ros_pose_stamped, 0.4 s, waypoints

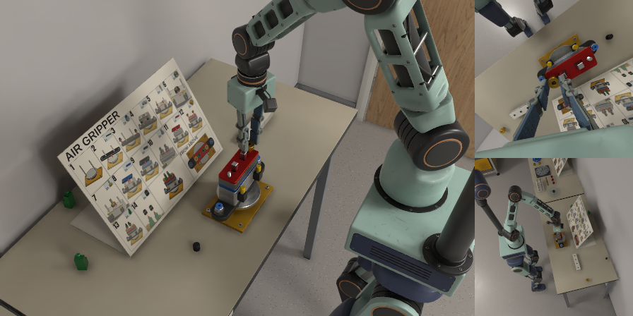R 412 -1 187, 0 0 -100, 29 96 0, 25. Base. Camera -3 801 1054, 34 -61 -72, -87 -50 1
pose: {position: {x: 0.4116, y: -0.0006, z: 0.1870}, orientation: {x: -0.149, y: -0.989, z: -0.002, w: 0.002}}
gripper: {position: 0.0248}
base: {forward: 0.0000, left: 0.0000, turn_left: 0.000}

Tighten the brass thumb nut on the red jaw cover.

pose: {position: {x: 0.4115, y: -0.0007, z: 0.1870}, orientation: {x: -0.148, y: -0.989, z: -0.002, w: 0.002}}
gripper: {position: 0.0400}
